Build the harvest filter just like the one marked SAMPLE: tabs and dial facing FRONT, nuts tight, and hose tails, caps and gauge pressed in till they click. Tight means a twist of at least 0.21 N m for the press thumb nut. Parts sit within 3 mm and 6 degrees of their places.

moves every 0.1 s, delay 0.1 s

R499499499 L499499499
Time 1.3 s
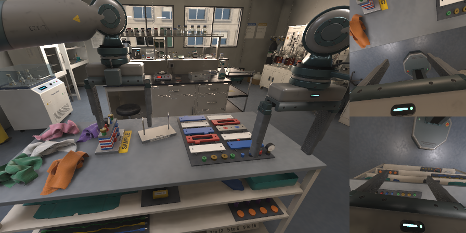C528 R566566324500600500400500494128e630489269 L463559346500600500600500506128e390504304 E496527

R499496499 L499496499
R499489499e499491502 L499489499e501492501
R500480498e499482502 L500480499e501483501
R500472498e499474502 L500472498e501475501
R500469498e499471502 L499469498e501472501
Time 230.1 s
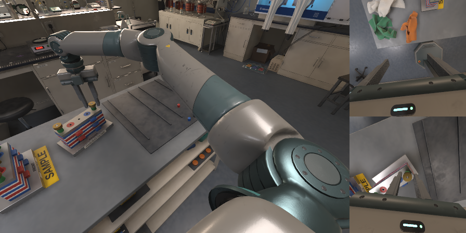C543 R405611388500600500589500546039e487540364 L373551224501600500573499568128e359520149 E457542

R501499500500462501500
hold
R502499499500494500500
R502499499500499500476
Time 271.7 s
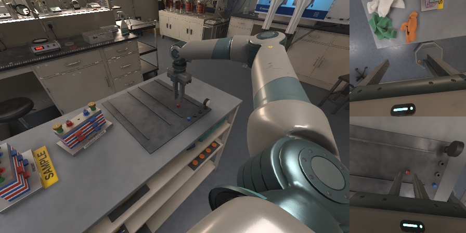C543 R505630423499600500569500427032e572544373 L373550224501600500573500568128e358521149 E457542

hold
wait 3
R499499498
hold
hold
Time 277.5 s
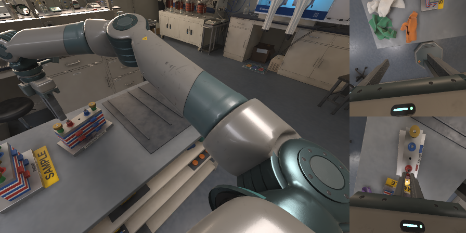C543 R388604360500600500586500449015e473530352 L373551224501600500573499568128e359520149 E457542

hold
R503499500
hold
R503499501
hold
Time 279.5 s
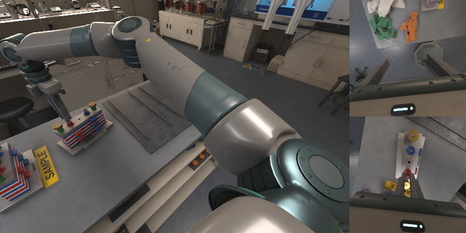C543 R390607362500600500586500449015e475533355 L373551224501600500573499568128e359520149 E457542

R502512499
R502513500
R502513500
R502510500
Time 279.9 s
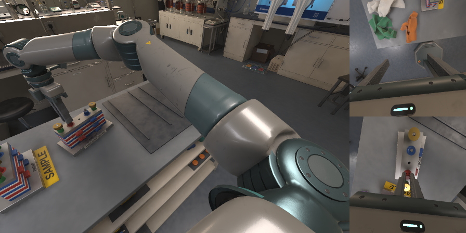C543 R390611362500600500586500449015e475534355 L373551224501600500573499568128e359520149 E457542

hold
hold
hold
R502507500
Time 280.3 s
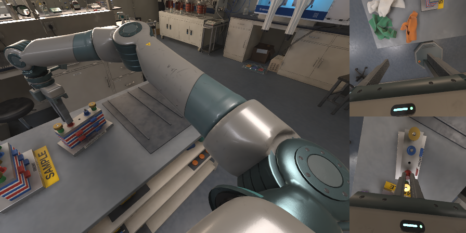C543 R389611363499600500586501449015e474535355 L373551224501600500573499568128e358521150 E457542

R502504500
R502501500e497498497
R502499500e497498497
R502498500
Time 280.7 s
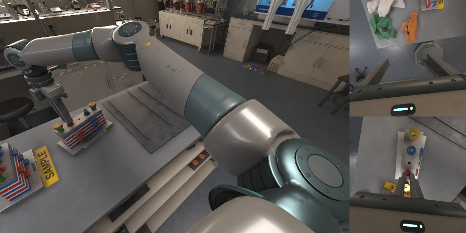C543 R390610363500600500586500449015e475534355 L373551224501600500573499568128e359520149 E457542

R502497500
hold
hold
R502497500500500500513
hold
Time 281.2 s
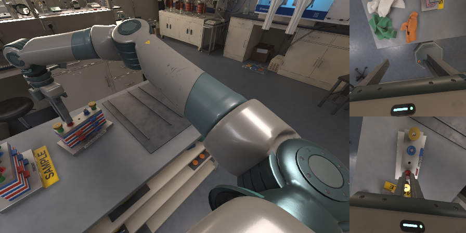C543 R390610362500600500586500449015e475533354 L373550224501600500573499568128e359520149 E457542

hold
R502499499
R502495499500500500506
R502487499
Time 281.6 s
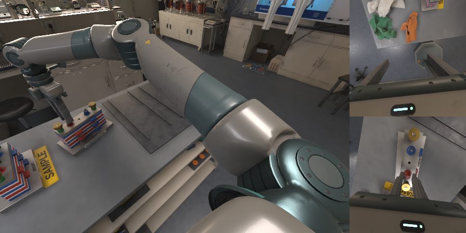C543 R390610362500600500586500449034e475533354 L373550224501600500573499568128e359520149 E457542

R506478501500501500500
R514471503500503500500
R529470507500504500500
R547474512500505500500e543479523
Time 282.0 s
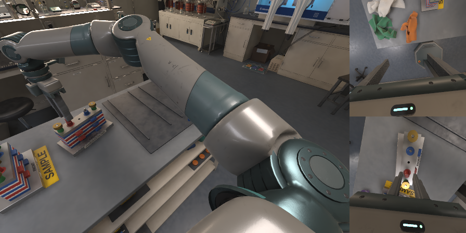C543 R392603363500600500585500447034e479529356 L373550224501600500573499568128e359520149 E457542

R562482516500505500500e558481530
R571490518500505500500e565483531
R575497518500504500500e568490530
R575502518499504500500e569496527
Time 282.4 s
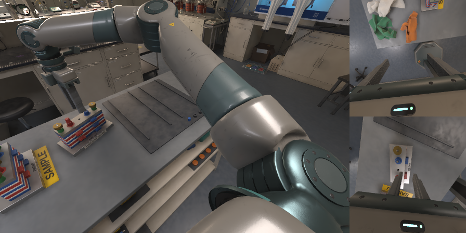C543 R410598368500600501582501443034e499523366 L373551224501600500573499568128e359520149 E457542

R575505518499504500500e568499523
R575507518
R575508519499503499500
R575510518499503499500
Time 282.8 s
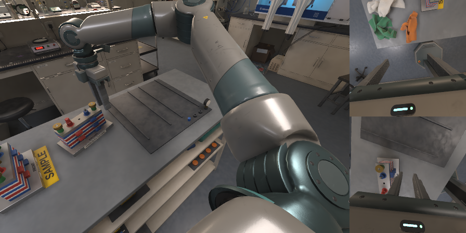C543 R434599373499600501580501440034e522523373 L373551224501600500573499568128e359521149 E457542

R574512519500503499500e567509509
R574514518500503499500
R573514518500503499500
R573516517499503499500
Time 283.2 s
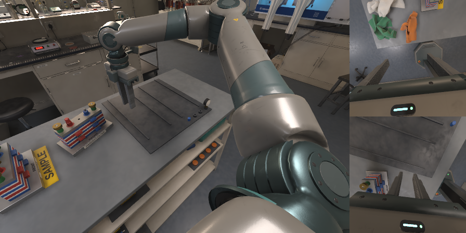C543 R457603379499600501578501437034e545526375 L373550224501600500573499568128e359521149 E457542

R572517517499503499500e565518497
R572519518500503500500e565519493
R571520517500504500500e563520490
R571521517e562523487
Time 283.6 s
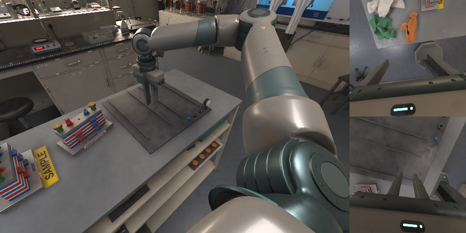C543 R479609385499600500576501434034e567532373 L373551224501600500573499568128e358521149 E457542

R570523517500504499500e558525485
R569526517500504499500e557526482
R566530516500504499500e551525481
R561533514500505499500
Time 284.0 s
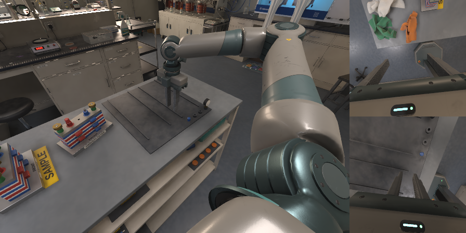C543 R502617391499600500573500431034e586541367 L373551224501600500573499568128e358521149 E457542

R549533511500505499500
R535530508
R520522504500503500500
hold
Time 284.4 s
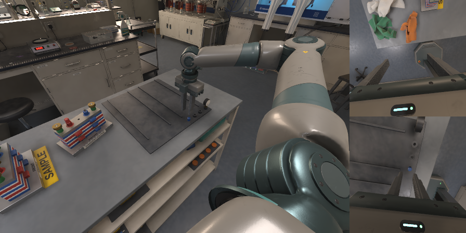C543 R517627395500600500569500428034e595547363 L373550224501600500573500568128e358521149 E457542

hold
R501500499
hold
hold
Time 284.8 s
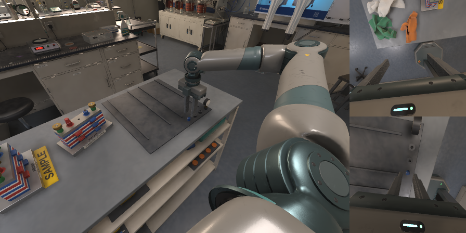C543 R518630395500600500568500427034e596547363 L373550224501600500573500568128e358521149 E457542

hold
hold
R499499499
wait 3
R500499499
hold
hold
R501505498
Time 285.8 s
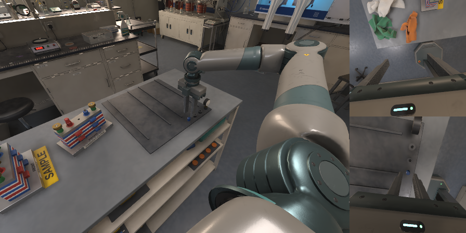C543 R518630395500600500568500427034e595547363 L373550224501600500573500568128e358521149 E457542

R501512498
R501519498
R501522499
R501521499
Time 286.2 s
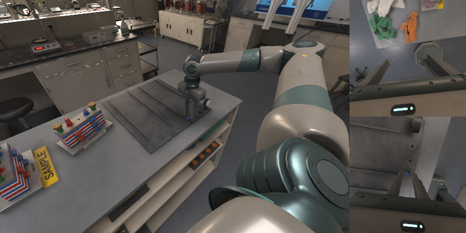C543 R518635395500600500568500427034e595548363 L373550224501600500573500568128e358521149 E457542

R501518499
R501511499
R500505499501500500500
hold
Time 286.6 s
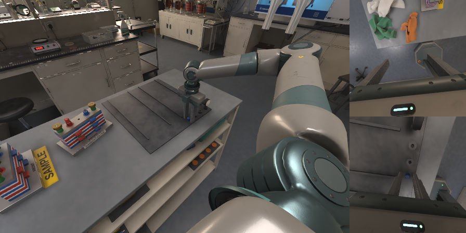C543 R518640394500600500568500427034e594549364 L373550224501600500573500568128e358521149 E457542

R500499499501500500473
hold
hold
hold
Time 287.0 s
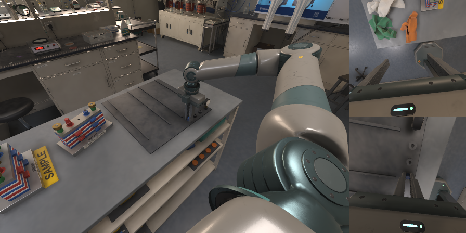C543 R518640394500600501568500427015e594549364 L373550224501600500573500568128e358521149 E457542

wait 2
R500491499
R499482499
R492470498500498500500
R482463496500496500500e488486506
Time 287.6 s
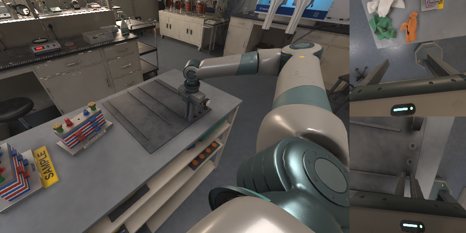C543 R517635394500600501568501427015e595549363 L373550224501600500573500568128e358521149 E457542

R466460494500495500500e473479513
R451460492500495500500
R440465490500495500500
R434469489499496500500
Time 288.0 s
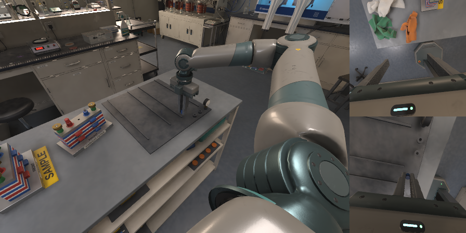C543 R504623393500600501572501431015e585542368 L373551224501600500573500568128e358521149 E457542

R432473488499496500500
R431475488500496500500e434476517
R430477488e434476513
R429479488500496501500e431478510
